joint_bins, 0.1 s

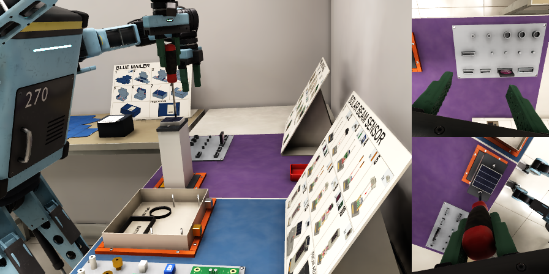R joints 141 -3 -102 79 -55 83 127, 420 94 341, -3 3 -100, -76 -65 0, 29. L joints 118 67 -90 118 95 -95 36, 416 330 239, 1 1 -100, 26 97 1, 75. Torso joints 459. Base. Camera 723 -927 428, -21 94 -28, 98 19 -9

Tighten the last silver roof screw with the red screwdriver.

129 128 130 128 127 129 123 1 128 128 128 128 128 128 128 175 128 128 128 128
